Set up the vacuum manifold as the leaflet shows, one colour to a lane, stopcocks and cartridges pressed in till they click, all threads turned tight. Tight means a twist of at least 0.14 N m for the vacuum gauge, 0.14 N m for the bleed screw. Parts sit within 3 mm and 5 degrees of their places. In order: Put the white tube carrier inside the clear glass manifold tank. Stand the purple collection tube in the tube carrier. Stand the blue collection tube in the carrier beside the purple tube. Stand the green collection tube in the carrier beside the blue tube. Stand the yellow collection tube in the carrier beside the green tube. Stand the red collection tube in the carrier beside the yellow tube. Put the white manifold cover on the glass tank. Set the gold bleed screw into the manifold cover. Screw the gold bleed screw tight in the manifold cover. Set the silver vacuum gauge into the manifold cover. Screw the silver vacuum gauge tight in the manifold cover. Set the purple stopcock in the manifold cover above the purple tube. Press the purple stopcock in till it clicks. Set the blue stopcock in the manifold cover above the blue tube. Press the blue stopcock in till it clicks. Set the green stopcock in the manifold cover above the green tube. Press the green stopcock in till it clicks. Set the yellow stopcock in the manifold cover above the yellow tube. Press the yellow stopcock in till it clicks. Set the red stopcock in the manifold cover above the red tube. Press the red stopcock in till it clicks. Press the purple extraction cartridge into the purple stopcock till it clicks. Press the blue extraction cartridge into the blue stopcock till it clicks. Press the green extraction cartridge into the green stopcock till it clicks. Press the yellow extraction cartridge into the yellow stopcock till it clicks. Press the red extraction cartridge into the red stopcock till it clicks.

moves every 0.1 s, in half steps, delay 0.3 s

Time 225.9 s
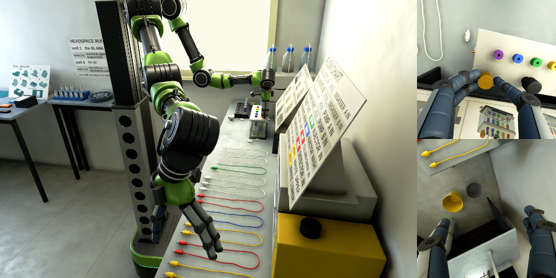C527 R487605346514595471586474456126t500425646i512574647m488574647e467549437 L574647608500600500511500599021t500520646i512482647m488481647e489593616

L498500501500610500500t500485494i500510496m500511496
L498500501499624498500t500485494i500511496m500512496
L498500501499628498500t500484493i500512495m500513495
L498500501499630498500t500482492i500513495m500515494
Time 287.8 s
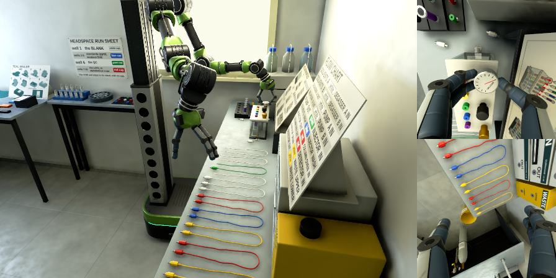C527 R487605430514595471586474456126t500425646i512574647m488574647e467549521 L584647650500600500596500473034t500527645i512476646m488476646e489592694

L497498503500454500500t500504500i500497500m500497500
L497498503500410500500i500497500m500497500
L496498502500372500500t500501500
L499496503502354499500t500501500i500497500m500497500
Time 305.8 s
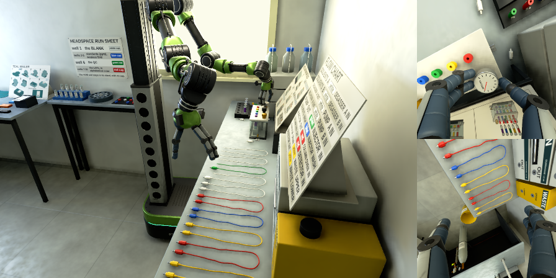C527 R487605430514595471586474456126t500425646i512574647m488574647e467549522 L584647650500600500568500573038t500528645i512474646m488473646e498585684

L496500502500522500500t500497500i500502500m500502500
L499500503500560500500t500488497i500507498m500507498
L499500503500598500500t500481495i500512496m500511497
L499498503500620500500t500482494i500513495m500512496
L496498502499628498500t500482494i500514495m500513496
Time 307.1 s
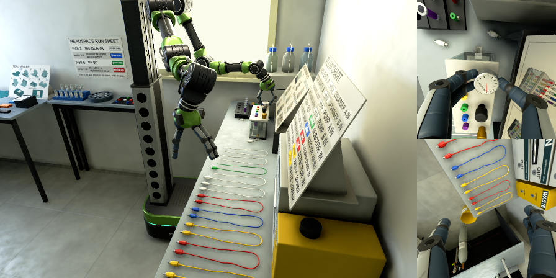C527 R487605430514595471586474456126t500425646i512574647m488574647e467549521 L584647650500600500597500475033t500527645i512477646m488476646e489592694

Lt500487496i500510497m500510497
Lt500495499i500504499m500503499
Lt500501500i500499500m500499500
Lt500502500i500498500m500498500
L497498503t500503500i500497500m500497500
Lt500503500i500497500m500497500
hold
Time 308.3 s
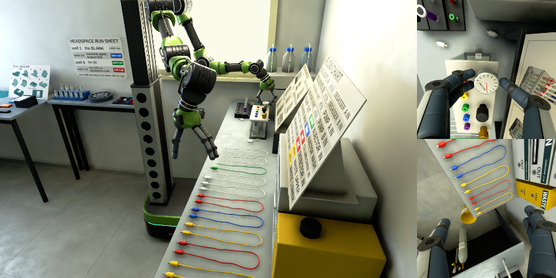C527 R487605430514595471586474456126t500425646i512574647m488574647e467549521 L584647650500600500596500473043t500531645i512471646m488471646e489592694

L496494502t500501501
hold
L499494503
L499496503
hold
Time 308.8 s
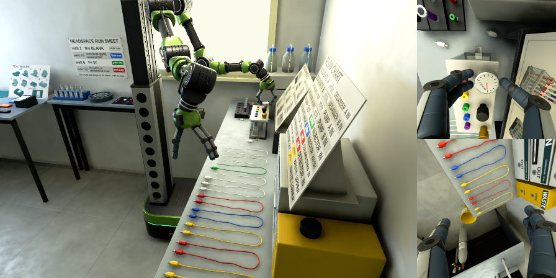C527 R487605430514595471586474456126t500425646i512574647m488574647e467549521 L584647650500600500596500473045t500532645i512469646m488470646e489592694

Lm500499500
hold
L497490503t500491500i500508500m500508500
L497472503t500497499i500502500m500501500
L496442506500496500500t500492498i500506499m500506499
L497406512500494500500t500501500i500505500m500504500
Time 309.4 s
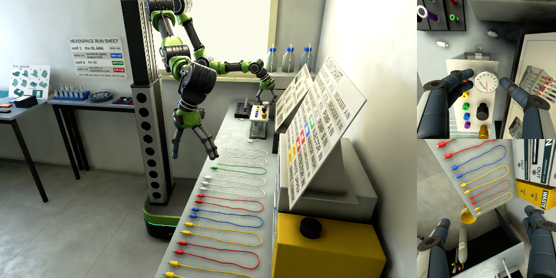C527 R487605430514595471586474456126t500425646i512574647m488574647e467549521 L584646650500600500596500473045t500532646i512470646m488469646e489592694

L496376520500490500500
L497352526500488500500t500503501m500503501
L495342531500484500500t500499500i500499500m500501500
L495334533500482500500t500491498i500505499m500504499
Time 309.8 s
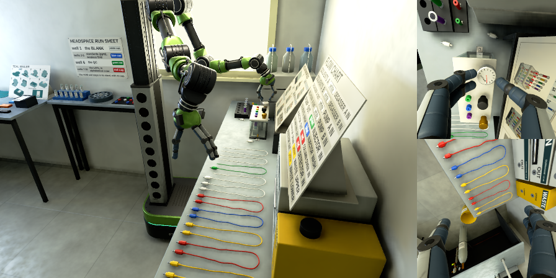C527 R487605430514595471586474456126t500425646i512574647m488574647e467549521 L584634651500600500597500476034t500527645i512477646m488476646e490592694

L495334531501482502500t500497500i500502500m500503500
L493332528503484501500t500496500
L493332528503484501500t500497500i500502500m500502500
L494334534501482502500t500489497i500508498m500508498
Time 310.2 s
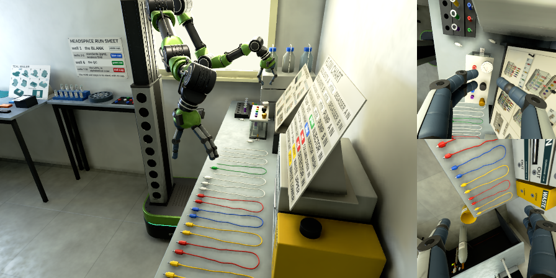C527 R487605430514595471586474456126t500425646i512574647m488574647e467549521 L583609656501600500599499485027t500523645i512480646m488479646e494590692

L493336543498478501500t500498500i500502500m500502500
L492340554498472501500t500501501i500498501m500498501
L491354570499462494500
L490376593501450484500
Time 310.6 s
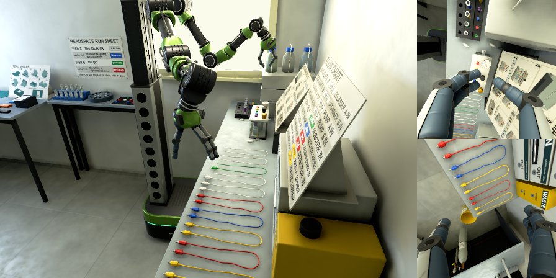C527 R487605430514595471586474456126t500425646i512574647m488574647e467549521 L582583660500600500600500494016t500517644i512484645m488484645e505583689

L487408616502438475500
L479438635504430472500i500499500
L468478645503428474500
L454518643502430481500
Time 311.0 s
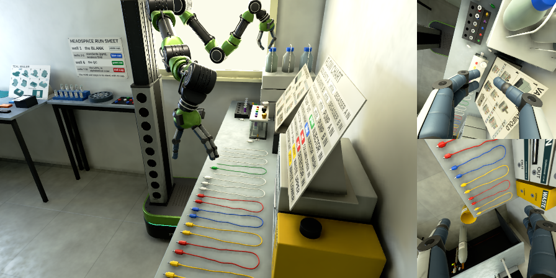C527 R487605430514595471586474456126t500425646i512574647m488574647e467549521 L581564671505600500599495514024t500521645i512480647m488480647e512578688

L452564630496434491500
L463602610488440503500
L475634584480448514500
L487652557477460522500
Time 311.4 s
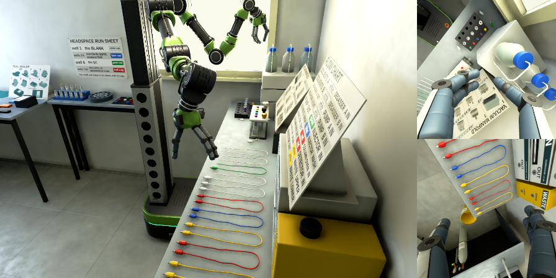C527 R486605430514595471586474456126t500425646i512574647m488574647e467549521 L576561695518598506582482554024t500521645i512480647m488480647e507583695

L493662538478470523500
L500666529483478521500
L502668528487482515500
L502668528490486507500
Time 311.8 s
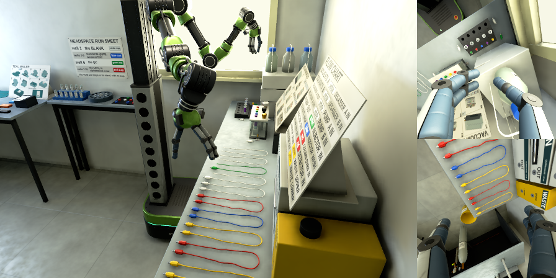C527 R487605431514595471586474456126t500425646i512574647m488574647e467549521 L572584705508600498567496574024t500521645i512480647m488480647e497591704

L499666527492486502500
L495666527493486499500
L495664527492488497500
L497666528492488497500
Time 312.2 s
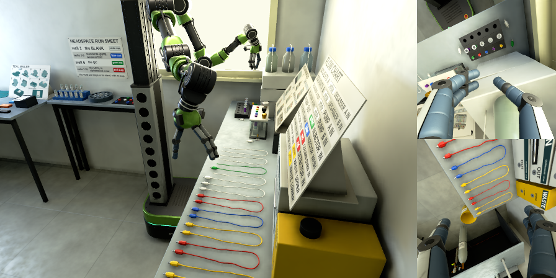C527 R487605430514595471586474456126t500425646i512574647m488574647e467549521 L573611709502600492560506580024t500521645i512480647m488480647e486595708

L501664526491490495500
L503664525492490497500
L504654522492490497500
L503638521494490501500
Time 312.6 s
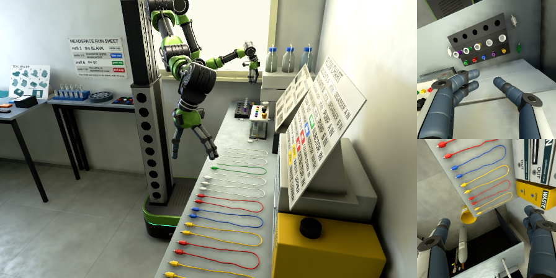C527 R486605430514595471586474456126t500425646i512574647m488574647e467549521 L573637713503599488555509583024t500521645i512480647m488480647e477598710

L503610516
L504578509
L502552504501500502500
L501532502
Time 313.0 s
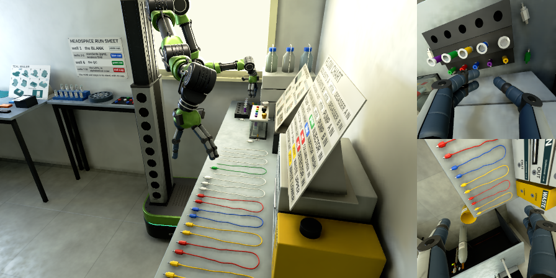C527 R487605430514595471586474456126t500425646i512574647m488574647e467549521 L574660716504599484550512586024t500521645i512480647m488480647e476598711

L500518500
hold
L499502503
hold
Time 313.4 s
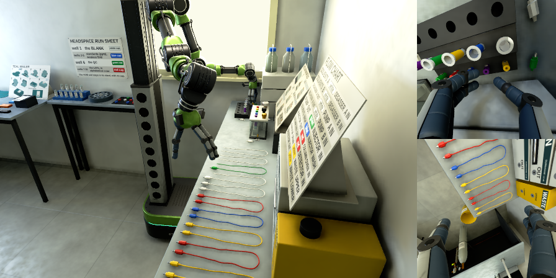C527 R487605430514595471586474456126t500425646i512574647m488574647e467549521 L574667716503599484550512586024t500521645i512480647m488480647e478598711

L497500503
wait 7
L498502501
hold
hold
hold
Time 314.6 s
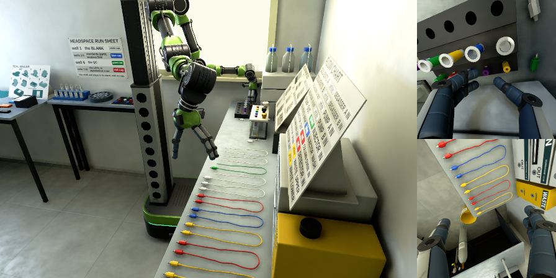C527 R487605430514595471586474456126t500425646i512574647m488574647e467549521 L574668716503599485550512586024t500521645i512480647m488480647e478598711

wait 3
L500508500498500501500
L501520497
L501530497
L499534498
L500530500
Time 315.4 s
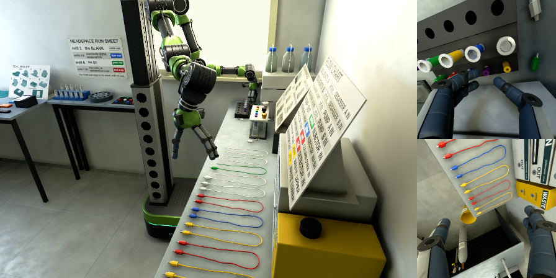C527 R487605430514595471586474456126t500425646i512574647m488574647e467549521 L574669716503599484550512586024t500521645i512480647m488480647e479598711

L498522501
L499512503
L499506503
hold
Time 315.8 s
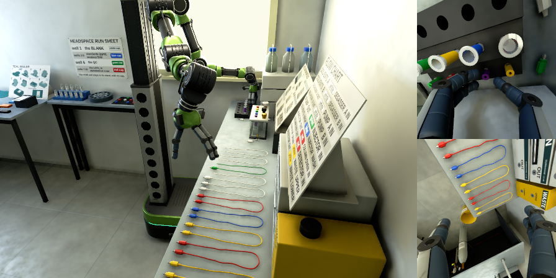C527 R487605430514595471586474456126t500425646i512574647m488574647e467549521 L575673715502599484550513586024t500521645i512480647m488480647e480597711

hold
hold
Lt500496501i500504501
Lt500490498i500508498
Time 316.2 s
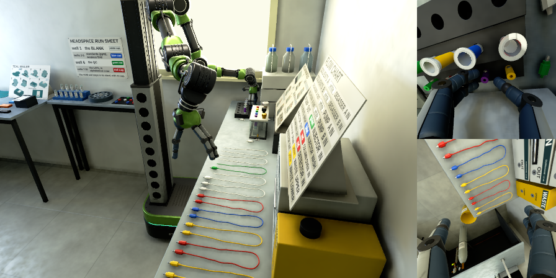C527 R487605430514595471586474456126t500425646i512574647m488574647e467549521 L575675715503599484550513586024t500521645i512480647m488480647e480597711

Lt500490497
Lt500489496i500508497
Lt500491497i500508497
Lt500492497i500508497
Lt500491497
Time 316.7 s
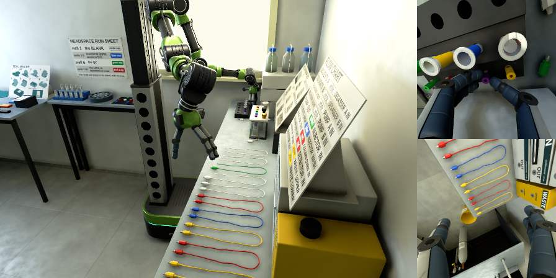C527 R487605430514595471586474456126t500425646i512574647m488574647e467549521 L575675715503599484550513586012t500512644i512486645m488480647e480597711

Lt500491496
hold
hold
L497480499498498496500t500494497i500510496
